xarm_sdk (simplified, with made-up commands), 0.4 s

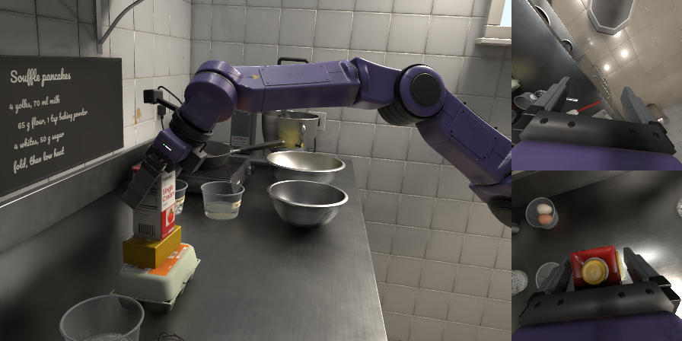R 646 -601 1090, 35 -42 -84, -76 -65 0, 94. L 418 -77 1250, 0 0 -100, 0 100 0, 94. Camera 885 40 1320, -56 -78 -27, -82 57 6
right.set_servo_cartesian([646.2, -601.0, 1090.4, 180.0, -33.1, -49.7])
right.set_gripper_position(848)
left.set_servo_cartesian([417.6, -76.9, 1250.5, 180.0, 0.0, -180.0])
left.set_gripper_position(850)

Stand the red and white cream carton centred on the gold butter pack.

right.set_servo_cartesian([622.8, -573.3, 1168.5, 180.0, -33.1, -49.7])
left.set_servo_cartesian([417.2, -76.6, 1250.6, 180.0, 0.0, -180.0])
